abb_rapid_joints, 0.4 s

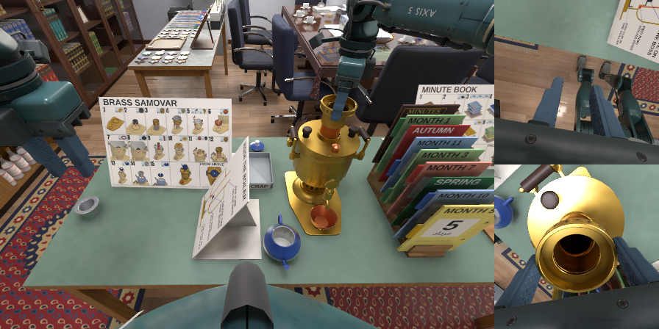R joints 109 25 -113 57 -68 88 140, 600 -222 327, 0 -1 -100, 93 -37 0, 83. L joints 113 66 -88 125 -70 103 -119, 342 257 376, 1 0 -100, 0 -100 0, 32. Torso joints 479. Base. Head 0 45. Camera 111 0 610, 71 0 -70, 0 -100 0
T_ROB_R: MoveAbsJ [109.0,24.8,-113.1,56.5,-68.2,88.0,139.6], vmax, fine, tool0;
T_ROB_R: g_MoveTo 82.8;
T_ROB_L: MoveAbsJ [112.6,65.9,-88.1,124.6,-69.6,102.6,-118.8], vmax, fine, tool0;
T_ROB_L: g_MoveTo 32.3;
Set_torso [479.0];
Set_base [0.0,0.0,0.0];
Set_head [0.0,44.7];

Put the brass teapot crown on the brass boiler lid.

T_ROB_R: MoveAbsJ [108.7,24.8,-113.1,56.6,-68.3,87.8,139.7], vmax, fine, tool0;
T_ROB_R: g_MoveTo 73.0;
Set_base [0.0,-0.2,0.0];
Set_head [0.2,44.7];
